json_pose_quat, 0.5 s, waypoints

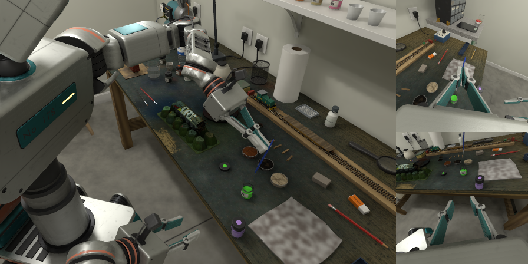R 515 -78 74, 40 75 -53, 88 -47 0, 47. L 668 117 221, 75 -43 -50, -50 -87 0, 2. Camera 642 -445 706, -19 75 -64, 97 25 0
{"right": {"position": [0.515, -0.078, 0.074], "rotation": [0.248, -0.749, -0.453, -0.415], "gripper": 0.047}, "left": {"position": [0.668, 0.117, 0.221], "rotation": [0.130, 0.837, -0.222, 0.484], "gripper": 0.002}}

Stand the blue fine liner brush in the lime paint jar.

{"left": {"position": [0.664, 0.119, 0.196], "rotation": [0.129, 0.837, -0.223, 0.482], "gripper": 0.000}}
